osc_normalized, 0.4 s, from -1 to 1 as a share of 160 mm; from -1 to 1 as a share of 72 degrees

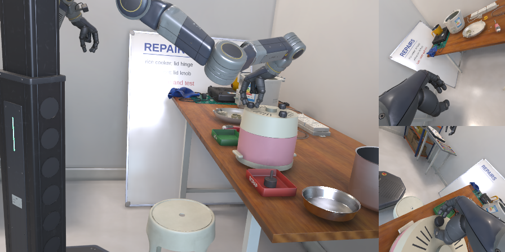R 433 -448 212, 0 0 -100, 29 96 0, 32, tips 15 23 124, 24 70 125, 7 71 126, -10 40 66, -21 39 59. L 386 310 314, 0 0 -100, -100 9 0, 23, tips 15 -28 124, 24 -66 126, 7 -66 125, -10 -40 66, -22 -39 60. Base. Camera -731 -883 460, 83 48 -28, 52 -85 9

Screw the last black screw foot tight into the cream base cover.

[0.003, -0.003, -0.014, 0.004, 0.001, 0.187, 0.33, 0.000, 0.000, 0.000, 0.000, 0.000, 0.000, 0.000, 0.000, 0.000, 0.000, 0.000, 0.000, 0.000, 0.000, 0.000, 0.000, 0.000, 0.000, 0.000, 0.000, 0.000, 0.51, 0.000, 0.000, 0.000, 0.000, 0.000, 0.000, 0.000, 0.000, 0.000, 0.000, 0.000, 0.000, 0.000, 0.000, 0.000, 0.000, 0.000, 0.000]
